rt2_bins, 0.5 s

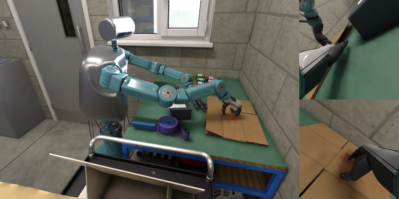R 770 -281 848, 7 17 -98, 93 -37 0, 33, tips 15 14 124, 15 81 125, 6 44 74. L 621 -124 790, 8 -16 -98, -38 91 -18, 31, tips 56 -104 75, 27 -143 97, 3 -157 97. Base. Camera 249 -1041 1409, 5 87 -49, 100 -8 -3

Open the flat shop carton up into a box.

0 126 114 141 133 125 125 141 128 127 128 128 128 128 128 128 128 128 128 128 128 128 128 175 128 128 128 128 128 128 130 130 131 128 128 128
